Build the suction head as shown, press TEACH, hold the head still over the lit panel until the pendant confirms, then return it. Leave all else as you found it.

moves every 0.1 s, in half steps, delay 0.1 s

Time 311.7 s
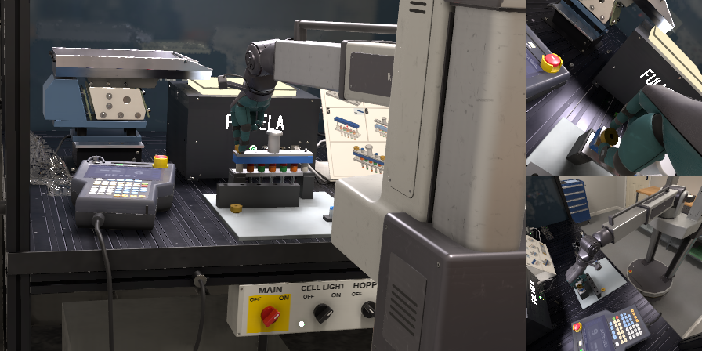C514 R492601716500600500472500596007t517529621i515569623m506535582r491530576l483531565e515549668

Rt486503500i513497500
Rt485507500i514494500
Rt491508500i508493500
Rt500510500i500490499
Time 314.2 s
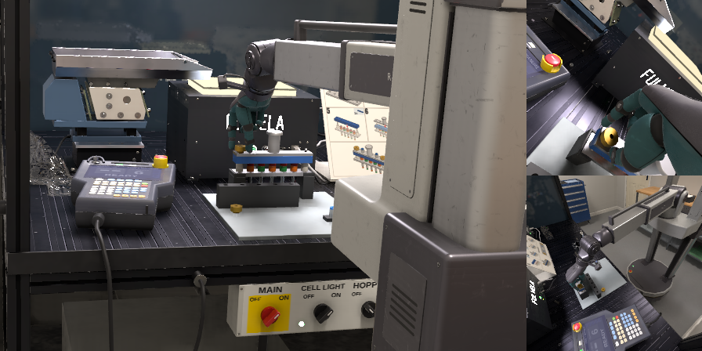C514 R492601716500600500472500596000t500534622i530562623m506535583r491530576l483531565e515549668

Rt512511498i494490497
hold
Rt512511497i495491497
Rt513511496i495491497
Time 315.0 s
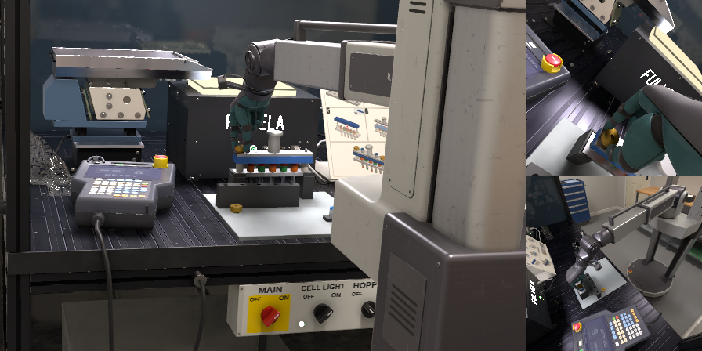C514 R492601716500600500472500596000t505534622i522562622m506535582r491530576l483531565e515549668

hold
Rt510514495i500487497
Rt508507498i499495499
Rt508498500i498504500
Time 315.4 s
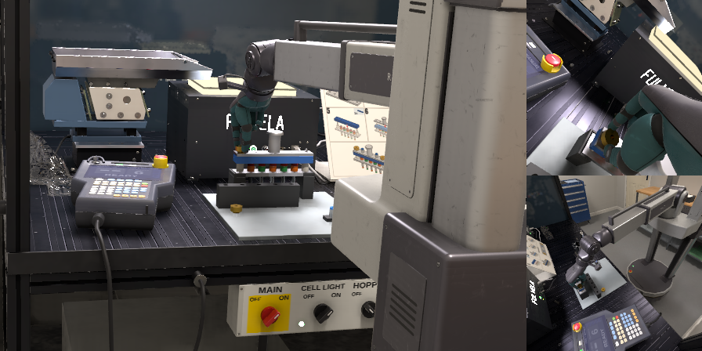C514 R492601716500600500472500596002t509532622i518564623m506535582r491530576l483531565e515549668

Rt508495500i497506500
hold
Rt501498500
Ri500501500
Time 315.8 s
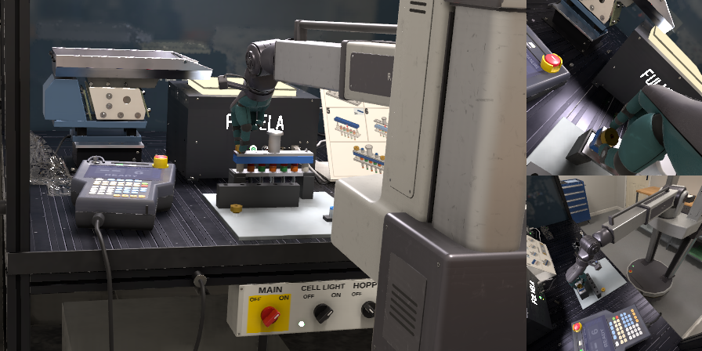C514 R492601716500600500472500596009t516528622i515569623m506535582r491530576l483531565e515549668

Rt499500500
Rm500500501l500500501
Rt499499500i500499500m500501503r500501502l499501504
Rl499501506
Rt499496500i500502500m500501503
Rt500496500i500503500m500501502l500501502
Rl500500501
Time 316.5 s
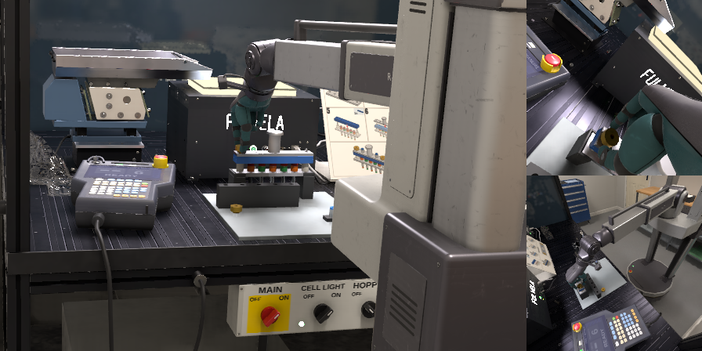C514 R492601716500600500472500596011t515526622i515569623m506536585r491531578l482532570e515549668

Rt500498500
hold
hold
R502476500i500501500
R503452496500502500500
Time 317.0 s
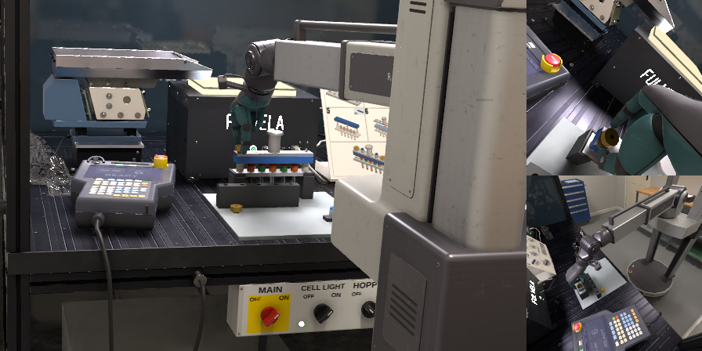C514 R492601716500600500472500596016t515523622i515572623m506536587r491531578l482532570e515549668

R501446486500508500500
R501456476500516500500
R501476474500526500500
R503498476500534500500
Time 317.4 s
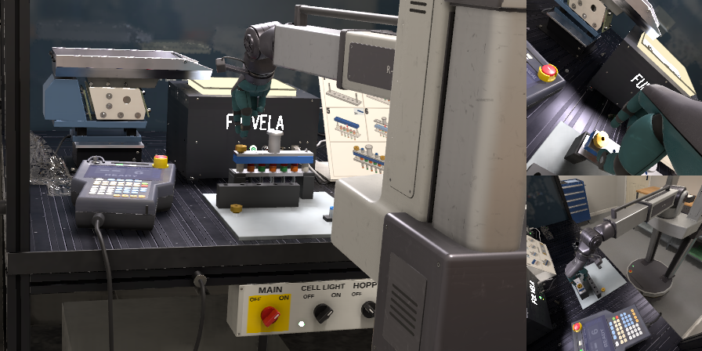C514 R492592713500600500478500598017t515522622i515573623m506536587r491531578l482532570e513541664

R501514476498536500500
R499522473498536500500
R500530469500536500500
R500534467500536500500
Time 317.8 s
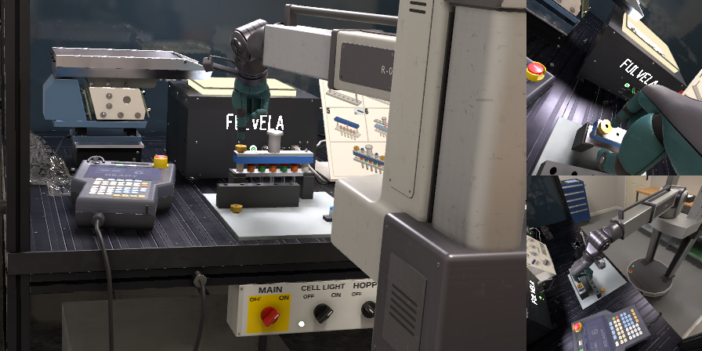C514 R492593707500600500503500600017t515522622i515573623m506536587r491531578l482532570e508542658

R502538468500536498500
R500538467500536498500
R500538467500536500500
R501538465498536500500
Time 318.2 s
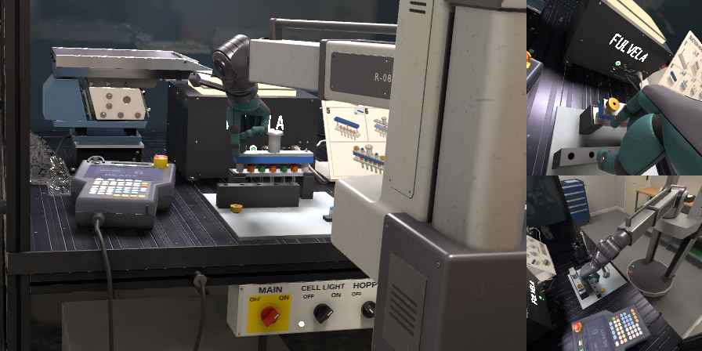C514 R492601700500600501530499595017t515522622i515573623m506536587r491531578l482532570e501549652

R501538465498538500500
R498538467498536500500
R500538469498534500500
R500534469500532500500
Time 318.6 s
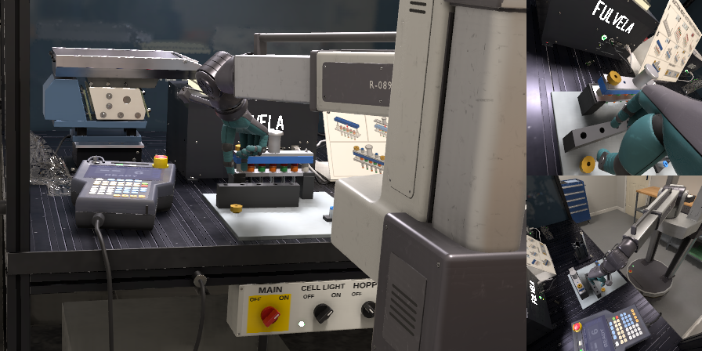C514 R492609692500600500554500584017t515522622i515573623m506536587r491531578l482532570e495556647

R501526476500526500500
R503518486498518500500
R501508494
hold
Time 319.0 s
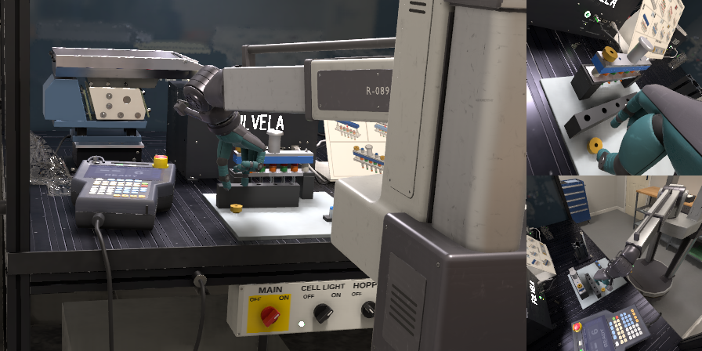C514 R492615687499600500569500572017t515522622i515573623m506536587r491531578l482532570e491561646

hold
R502500502500500500500
R502504502
R502520502
R504538503
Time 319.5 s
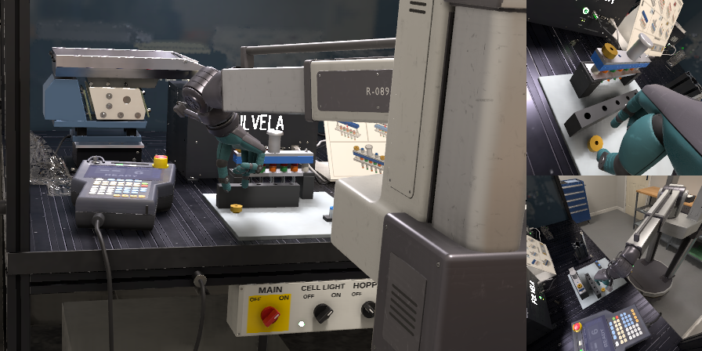C514 R492616687500600500570500571017t515522622i515573623m506536587r491531578l482532570e491561646

R504544503
R504542503
R502532500
R502520500
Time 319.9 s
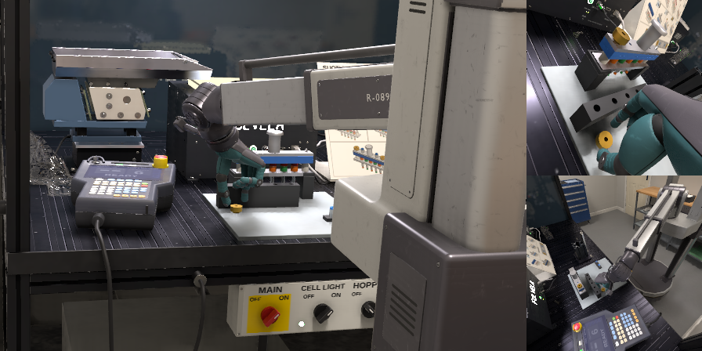C514 R492624687500600500570500572017t515522622i515573623m506536587r491531578l482532570e491568646

R500508500
hold
Rt500501500i500501500
R502500502t500505500i500497500
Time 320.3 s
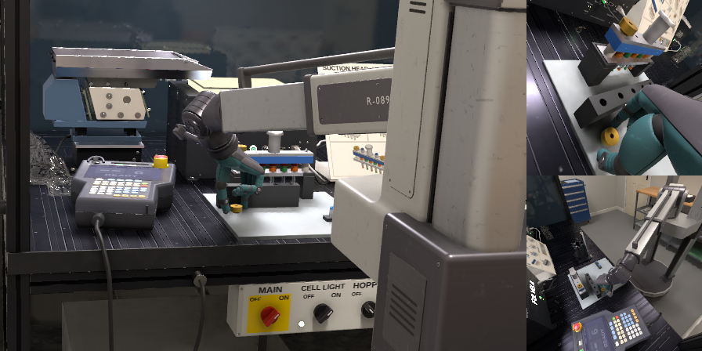C514 R492627687500600500570500572017t515522622i515573623m506536587r491531578l482532570e491571646

hold
Rt500504500
Rt500504500i500497500
hold
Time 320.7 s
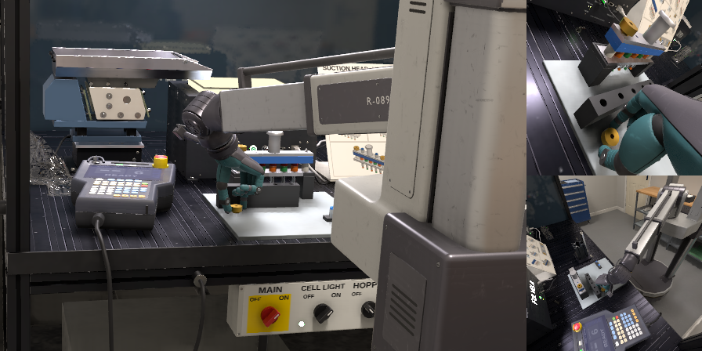C514 R492627687500600500570500572011t515527622i515570623m506536587r491531578l482532570e491571646

Rt500503500i500497500
Rt500504500i500497500
Ri500496500
Rt499500500i500499500
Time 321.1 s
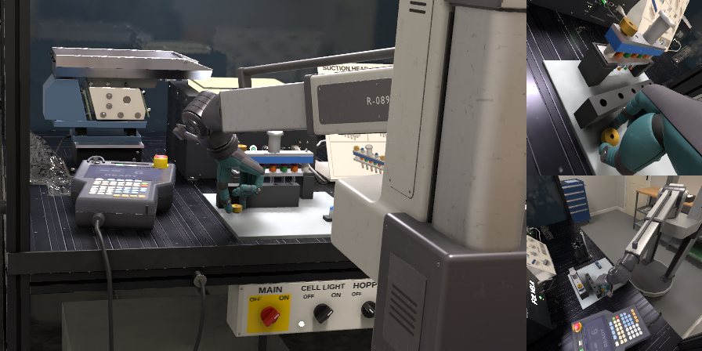C514 R492627687500600500570500572006t515531622i515567623m506536587r491531578l482532570e491571646

Rt500505498i501494499m500499499r500500498l501500499
Rt501510496i502489498m500498496r500499496l501499497
Rt502513495i502486497l502499496
Rm500498496r500499496l502499496
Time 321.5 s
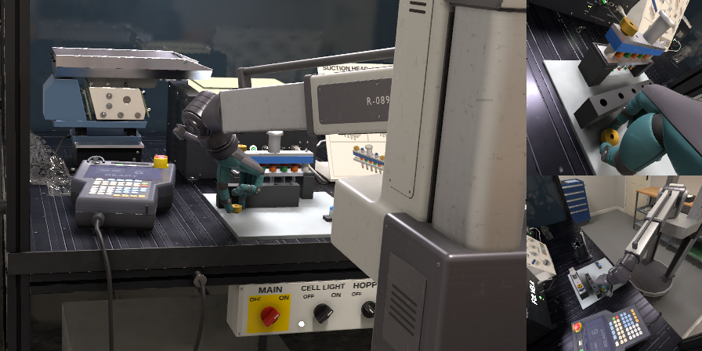C514 R492627687500600500570500572004t515531621i516565623m506535584r491531576l482531568e491571646

Rm500498496r500499496l502500496
Rm500498496r500499496l501500496
Rm500499496r500499496l501499496
R502496500m500499496r500499496l500499496
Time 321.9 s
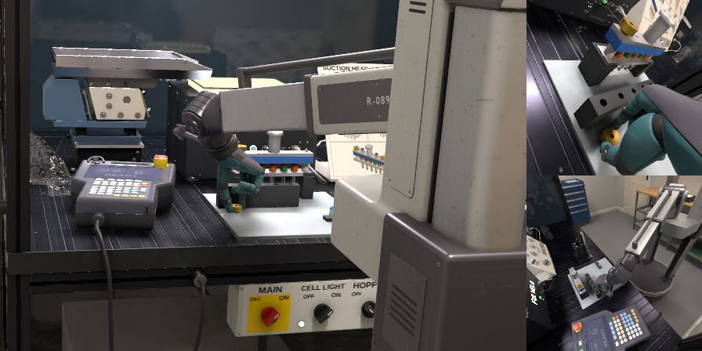C514 R492627687500600500570500572002t515532621i516565623m506533580r491529572l484531563e491571646

R502476500m500499496r500499496
R504450503m501499496r500499496l500500498
R510426510m501499496r500500496l501501498
R521412520500498500500
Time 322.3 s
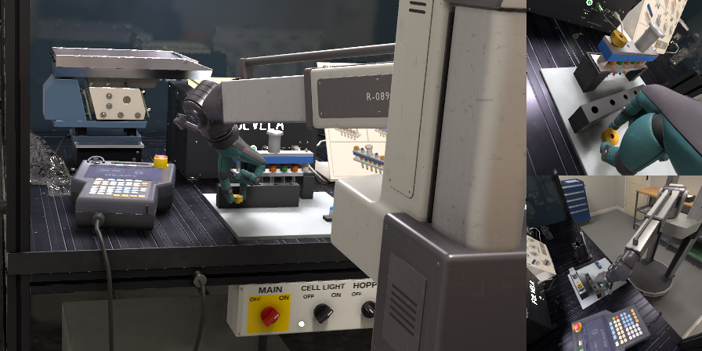C514 R492620687500600500570500572002t515532621i516565623m507532575r492528568l483530559e491566646

R534414535500490498500m500500497r500500496l500501499
R547426550500480500500
R557444562500472500500
R566460570500470500500m500501498r500501497
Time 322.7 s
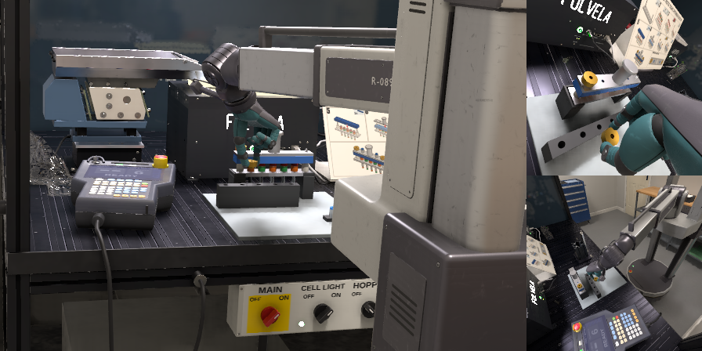C514 R500603695500600500562500578001t515532621i516565623m507532572r492528565l483531556e498551650

R571472575500470500500
R573476575502472500500
R571478575502472500500
R569478573502470500500
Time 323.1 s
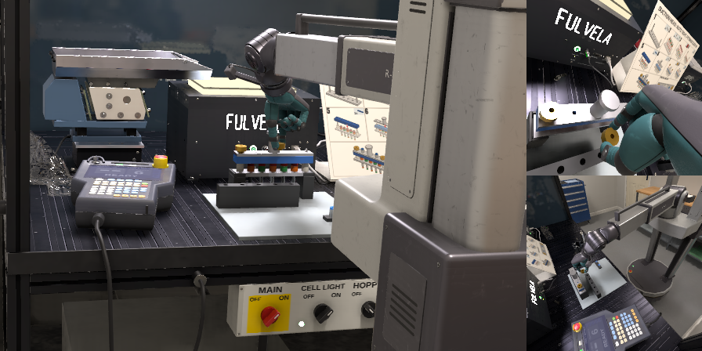C514 R514597711500600499544500590002t515532621i516565623m507533570r492529564l483531556e515545661

R568484570500470500500
R563494563500474500500
R543512543502484500500
R519526520
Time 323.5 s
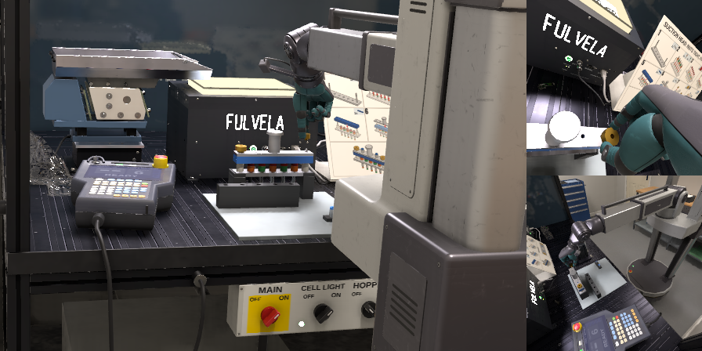C514 R528594724501600499526501597002t515532621i516565623m507533570r492529564l483531556e531542673

R505522507
hold
hold
hold
hold
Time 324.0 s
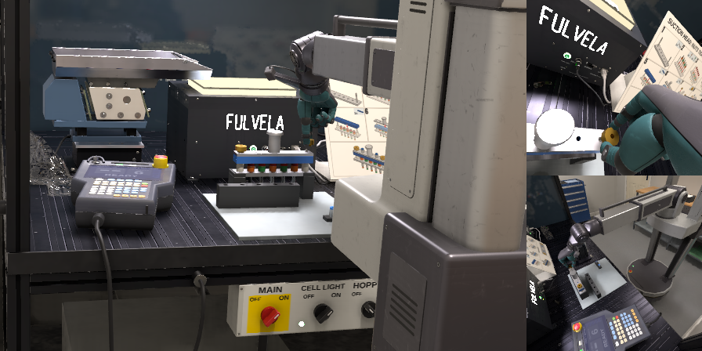C514 R529598726501600500525500597002t515532621i516565623m507533570r492529564l483531556e534546675

R500500500
R498502502
R495502505
R497504506
R500504502t503511497
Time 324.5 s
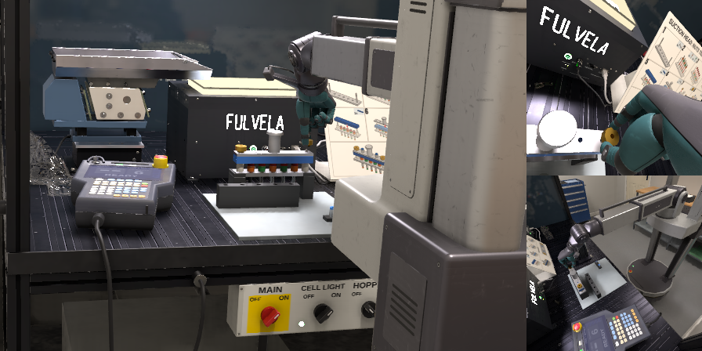C514 R528598726501600500525500597002t515532621i516565623m507533570r492529564l483531556e533546675

R502506500
R502506500
R502508500
R500508500
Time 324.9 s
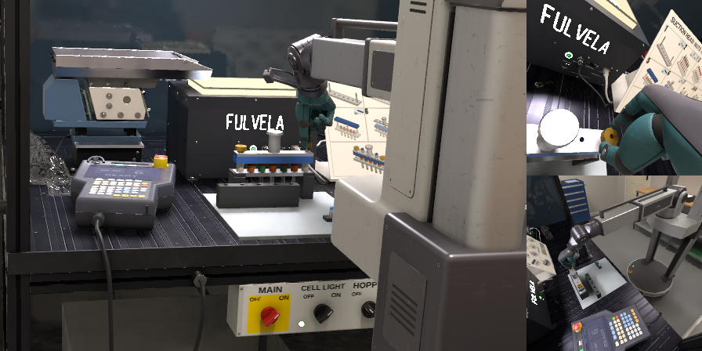C514 R528599726501600500525500597002t517532622i516565623m507533570r492529564l483531556e533547675

hold
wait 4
Rt501507498i501493499m500500502r500500502
Rt500496500i500504500m500501503r500500503l500500503
Rt498495500i501504500m500501504r500500504l500500504
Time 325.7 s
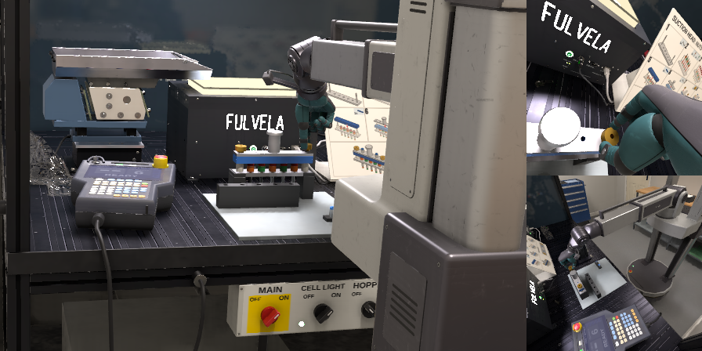C514 R528600726501600500525500597003t516532622i516566623m507533571r492529565l483531557e533548675

Rt493497500i506503500m500501504r500501504
Rt488501500i512498500m500501504r500501503l500500503
Rt486506500i513495499r500501503
Rt490507500i509493499m500500503l500500502
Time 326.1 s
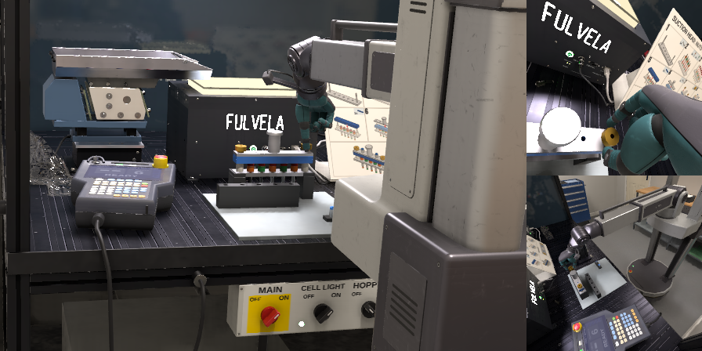C514 R528600726500600500525500597007t507529622i525568623m507534576r492530570l483531561e533548675

Rt499509499i502491499r500500502l500501502
Rt507513498i495487498m500500502
Rt511515497i492485496
Rt512510498i494490497r500500501l500500501
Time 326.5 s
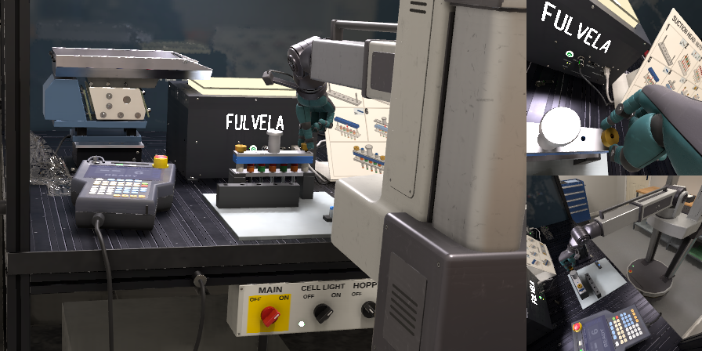C514 R528600726500600500525500597000t503536622i529559622m507534578r492530572l483532563e533548675

hold
Rt513510497i495490497m499500502
Rt513511496i494489497
Rt513512495r500501501l500500501
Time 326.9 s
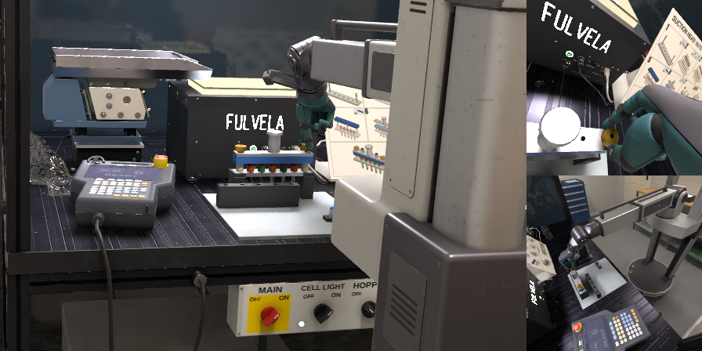C514 R528600726501600500525500597000t505535622i526561623m507534579r492530573l483532563e533548675

Rt513513494i494487496m500501501
Rt513514494i495487496
Ri495486496
Rt510516494
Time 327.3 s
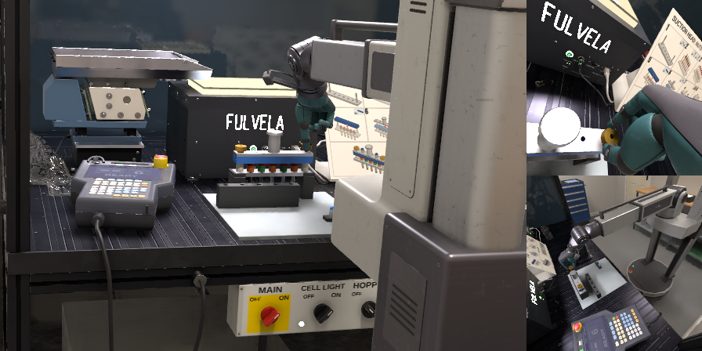C514 R528600726501600500525500597003t513532622i519565623m507535580r492531574l482532564e533548675

Rt504499500i498501500
Rt502496499i499503500
Rt501495500i500504500
Rt496497500i504502500
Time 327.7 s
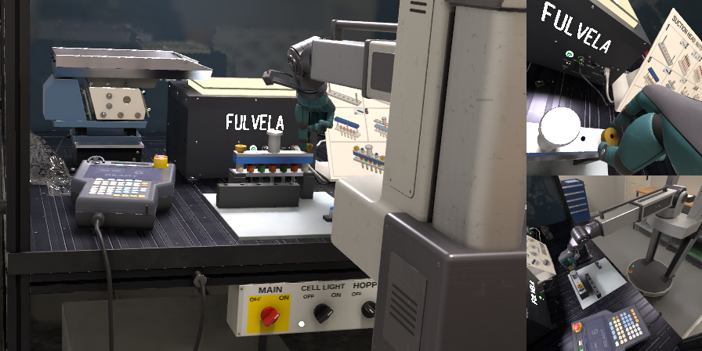C514 R528600726500600500525500597007t518530622i515568623m507535581r492531574l482532564e533548675

Rt489500500i510500500
Rt485504500i514496500
Rt486507500i512494500
Rt494509499i505492499
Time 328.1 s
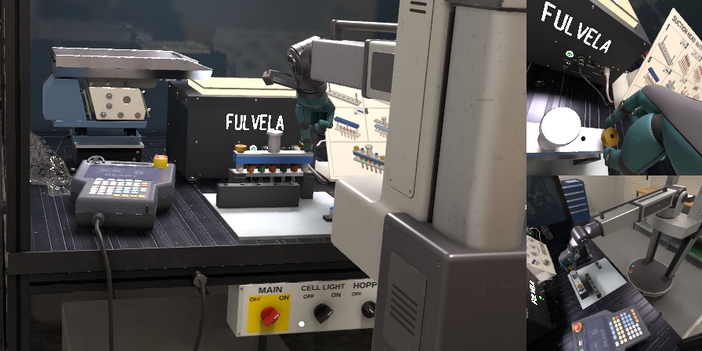C514 R528600726501600500525500597006t505530622i527567623m507535581r492531574l482532564e533548675

Rt504512498i498488498
Rt510514497i493485496
Rt513510498
Ri494490497
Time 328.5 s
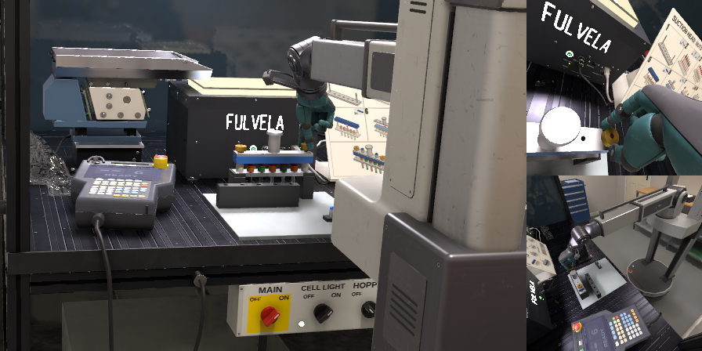C514 R528600726500600500525500597000t503536622i528559622m507535580r492531574l482532564e533548675

Rt512510497i494490497
Rt512511496i494490497
Rt512512495i494489496
Rt512513495i494488496
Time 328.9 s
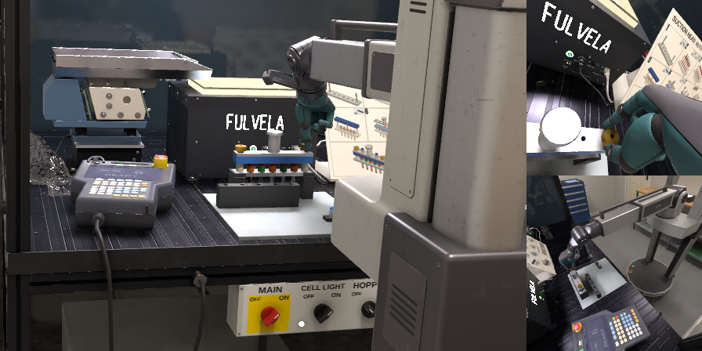C514 R528600726501600500525500597000t508534622i525561623m507535580r492531574l482532564e533548675

Rt511514494i494487496
Rt510515494i495486496
hold
Rt502500499i498500500
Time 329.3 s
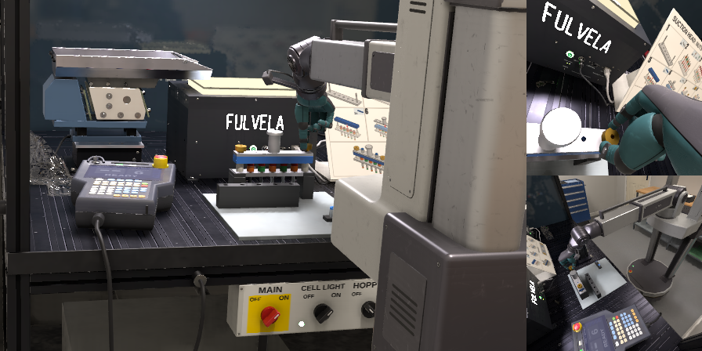C514 R528600726500600500525500597002t518533622i517565623m507535580r492531574l482532564e533548675

Rt499496499i499503500
Rt499495500i499505500
Rt497496500i501503500
Rt491498500i507501500
